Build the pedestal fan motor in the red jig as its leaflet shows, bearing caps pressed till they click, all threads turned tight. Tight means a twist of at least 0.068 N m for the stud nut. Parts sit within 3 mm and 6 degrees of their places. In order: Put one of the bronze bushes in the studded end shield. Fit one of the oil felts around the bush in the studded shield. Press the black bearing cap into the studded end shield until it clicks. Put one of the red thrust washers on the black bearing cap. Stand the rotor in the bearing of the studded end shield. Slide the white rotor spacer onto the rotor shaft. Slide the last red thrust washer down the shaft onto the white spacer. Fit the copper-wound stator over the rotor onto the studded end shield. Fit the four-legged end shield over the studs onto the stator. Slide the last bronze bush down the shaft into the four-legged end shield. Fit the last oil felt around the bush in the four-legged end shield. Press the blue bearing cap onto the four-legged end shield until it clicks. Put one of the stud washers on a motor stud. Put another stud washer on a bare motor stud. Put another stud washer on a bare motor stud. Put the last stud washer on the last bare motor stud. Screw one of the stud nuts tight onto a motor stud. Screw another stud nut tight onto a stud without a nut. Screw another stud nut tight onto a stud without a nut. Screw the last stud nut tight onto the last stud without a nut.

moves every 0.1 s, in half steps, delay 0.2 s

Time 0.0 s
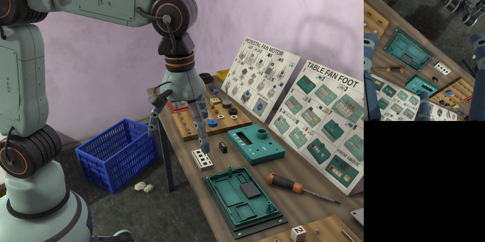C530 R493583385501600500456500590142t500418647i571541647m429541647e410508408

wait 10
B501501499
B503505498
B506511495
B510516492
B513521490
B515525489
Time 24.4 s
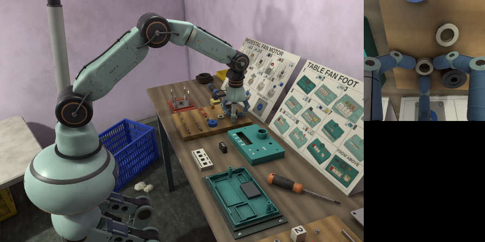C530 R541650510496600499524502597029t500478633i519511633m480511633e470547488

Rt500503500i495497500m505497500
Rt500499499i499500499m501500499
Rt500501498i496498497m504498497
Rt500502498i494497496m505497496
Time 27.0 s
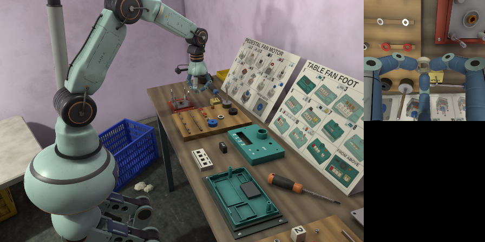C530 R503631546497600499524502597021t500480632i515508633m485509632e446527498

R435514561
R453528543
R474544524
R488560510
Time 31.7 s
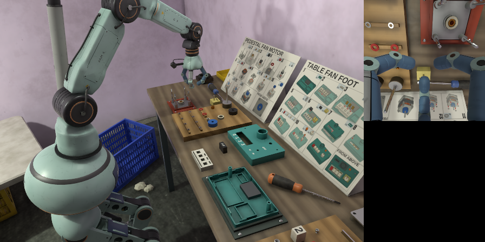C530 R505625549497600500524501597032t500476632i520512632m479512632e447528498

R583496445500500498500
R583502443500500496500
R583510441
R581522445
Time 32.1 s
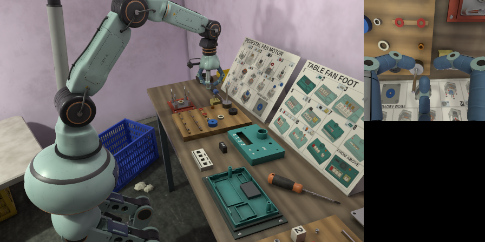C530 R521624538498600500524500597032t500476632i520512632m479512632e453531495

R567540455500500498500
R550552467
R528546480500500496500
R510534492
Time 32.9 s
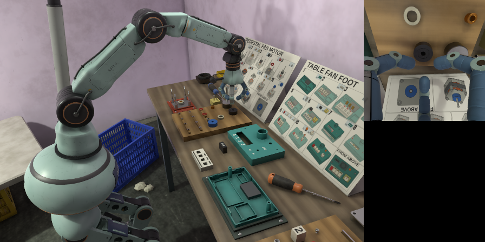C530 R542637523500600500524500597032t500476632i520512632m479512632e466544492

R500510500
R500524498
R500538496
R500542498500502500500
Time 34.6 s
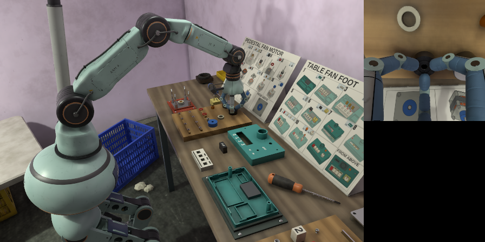C530 R542647523500600500524500597020t500482633i515509633m484509633e469548493

hold
Ri496498497
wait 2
R500486500
R500466500
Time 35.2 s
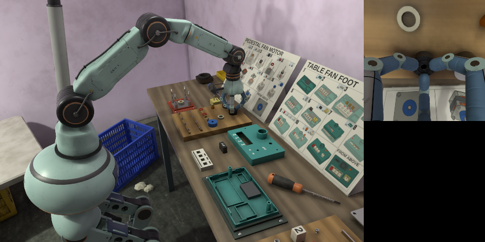C530 R542647523500600500524500597020t500481632i515509632m484509632e469548493

R496440504
R488424508
R468422522
R448430537
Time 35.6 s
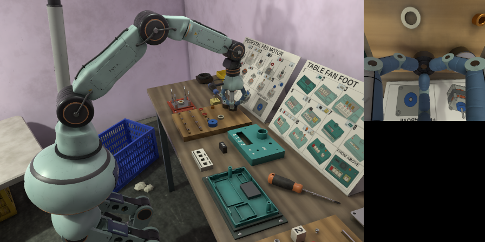C530 R541640523500600500524499597020t500481632i515508632m484509632e467544492

R433446549
R421462555
R417476557498500504500
R417484557
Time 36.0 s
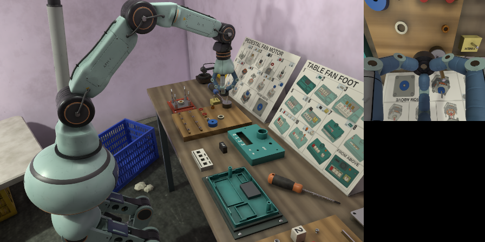C530 R531625530501600500524499597020t500481632i515508632m484509632e457534493

R417492559
R415500559
R415508559
R417514557
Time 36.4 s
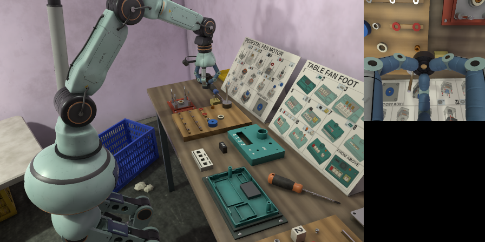C530 R513621543500600499524501597020t500481632i515508632m484509632e447527496

R419524557
R421534555
R435550543500500504500
R454564531
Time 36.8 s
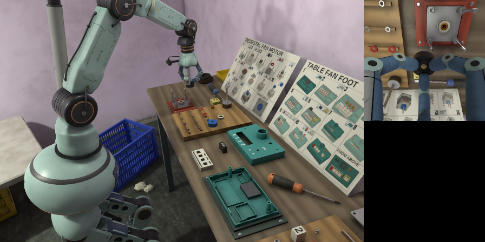C530 R492626558499600499524501597020t500481632i515508632m484509632e440525501

R476572518
R492570506
R500554500
R500534500
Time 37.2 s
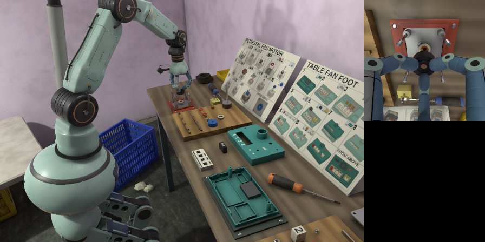C530 R483638564498600499524502597020t500481632i515508632m484509632e441528506

R500516500
hold
hold
R500500498
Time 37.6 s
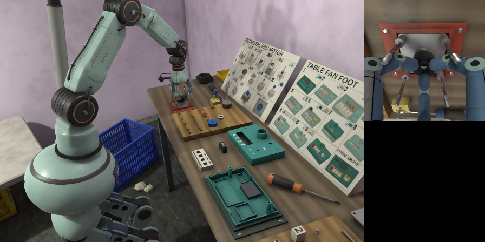C530 R483646564498600499524501597020t500481632i515508632m484509632e443531509

hold
R500502498502498498500
R500506498
R500510498500500500500
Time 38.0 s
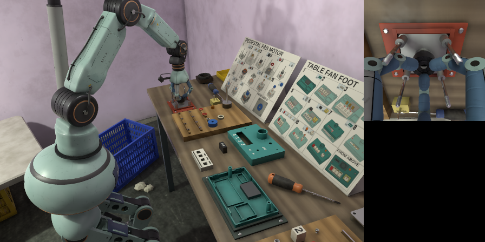C530 R483646564498600500524501597020t500481632i515508632m484509632e443531509

R498512500
R500510500
R500510500
R500510500
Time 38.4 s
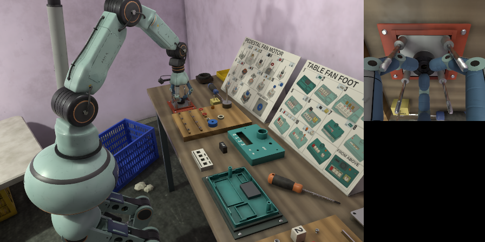C530 R483649563498600500524501597020t500481632i515508632m484509632e443532509

R500508500
R500506500
R500506500
R500508500
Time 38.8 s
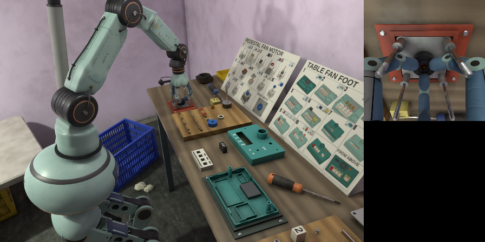C530 R483650563498600500524501597020t500481632i515508632m484509632e444532510

hold
R500508500
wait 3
R500510500
R500512500
R500514500
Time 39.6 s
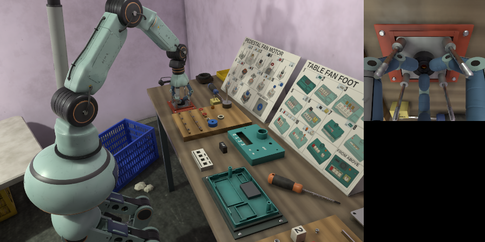C530 R483650563498600500524500597020t500481632i515508632m484509632e444533510

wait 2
R500512500t500502500i498499500m502499500
Rt500500501i499500500m501500500
R500510500t500498500i502501500m498501500
R500506500
R500492500
R500474500t500498501
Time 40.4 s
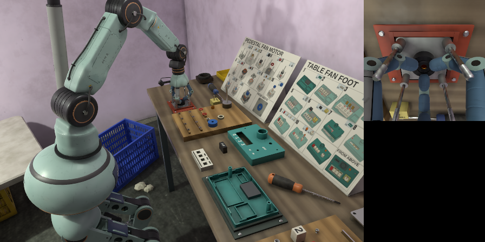C530 R483651563499600500524500597020t500481631i515508631m484509631e444533510

R500448500i502501501m499501501
R500428498t500499501i502502501m498501501
R502432498500502500500t500499501i502502501
R506448494500506500500m498501501
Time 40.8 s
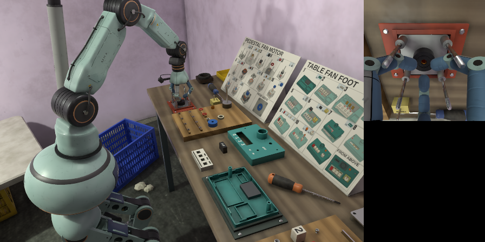C530 R483643563498600500524500597025t500479632i518509632m483510631e441528506

R520466476500514500500m499501501
R534486458500522502500
R545498445500530502500
R553506435500534500500
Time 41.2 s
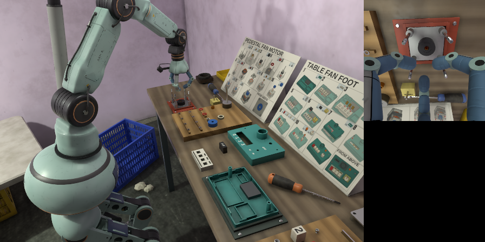C530 R485633561498600500529500596028t500478633i519511632m481511632e439525503

R555510431500534500500
R555512433500536500500
R551516437498534500500
R543518446498528500500
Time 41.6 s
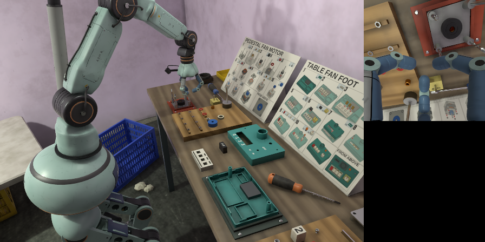C530 R498634545498600502554500584028t500478633i519511632m481511633e444525496

R530516462500522500500
R518512478500514500500
R508506488
hold
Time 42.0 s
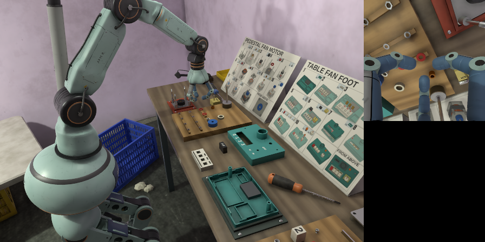C530 R506637535497600502570501572028t500478633i519511632m481511633e448527493

R500500500
hold
R500502502
R502516502
R502530500
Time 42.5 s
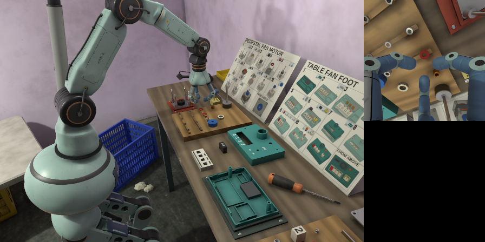C530 R506638534497600502571501571028t500478633i519511632m481511633e448527493

R502542498
R500546500498502500500
R500536500
R500522500
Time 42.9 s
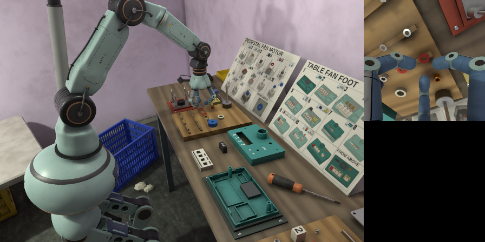C530 R507644534497600502571501571028t500478633i519511632m481511633e451529495

R500510500
hold
R500500500
Rt500505500i496498500m504498500
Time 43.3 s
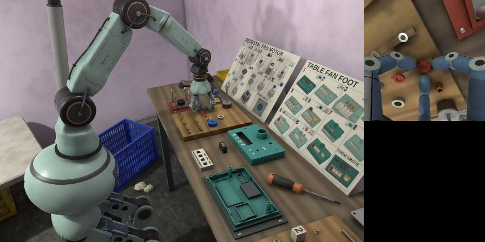C530 R507649534497600501571502570028t500478633i519511632m481511633e453532496

hold
Rt500505500i496498500m504498500
Rt500504500i496498500m504497500
Rt500504500i496498500m504497500
Rt500504500i496498500m504497500
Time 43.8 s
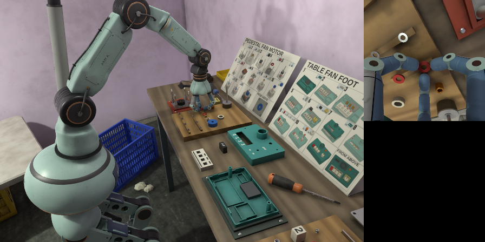C530 R507649534497600501571501570020t500482633i516509632m484509633e453532496

Rt500504500i496497500m505498500
Rt500501499i499499499m502499499
Rt500502497i496497496m505498496
Rt500503497i495497496
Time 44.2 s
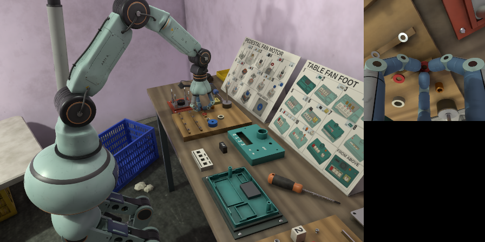C530 R507649534497600501571501570013t500486634i513508634m487507634e453532496

Rt500503498i496498497m504498497
hold
hold
R500492500
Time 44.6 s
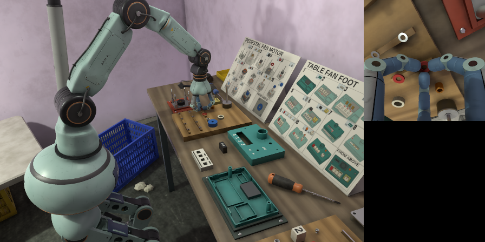C530 R507649534497600501571501570014t500485633i513507633m487507633e453532496

R500482500
R500468500500498500500
R496456504500494500500
R482450522500484500500
R468450542500474500500
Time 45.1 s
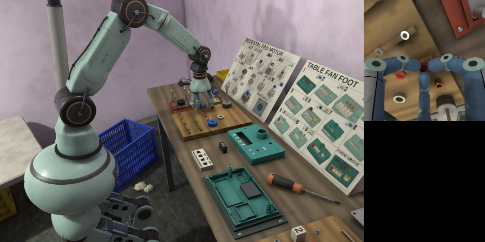C530 R507646534497600501571501571014t500485633i513507633m487507633e451530495

R455460557500468500500
R447472569500464500500
R443484571500466500500
R441492573500466502500
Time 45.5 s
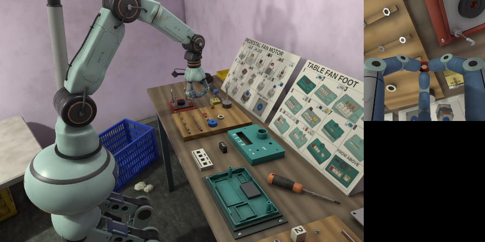C530 R500635542498600500557501582014t500485633i513507633m487507633e445526496

R445500567500468502500
R453510557500472500500
R470522538502480500500
R484536518502488502500
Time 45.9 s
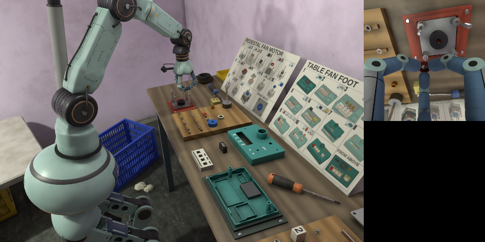C530 R488633558498600499534502594014t500485633i513507633m487507633e441526502

R494552506
R500558502
R502548500
R500530500
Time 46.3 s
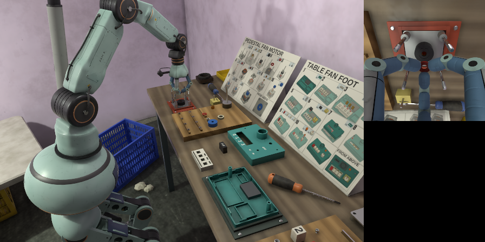C530 R483643563497600499524501597014t500485633i513507633m487507633e443530508

R500516498
hold
R500500500
hold
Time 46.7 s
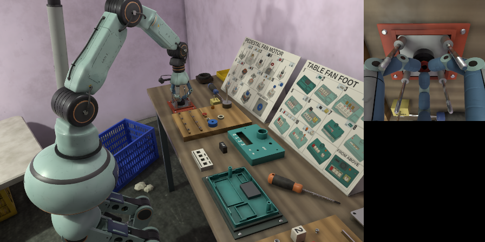C530 R483648563497600499525501597014t500485633i513507633m487507633e444532509

Ri495499497m503497498
R500502500500498498500
hold
R498502500t500502499i497498498m503498498
R498504500
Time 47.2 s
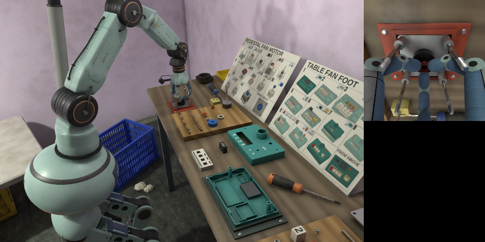C530 R483649563498600500524501597014t500485633i513508632m487507633e444532509

R500504500
R500506500t500502498
R500506500
R500506500
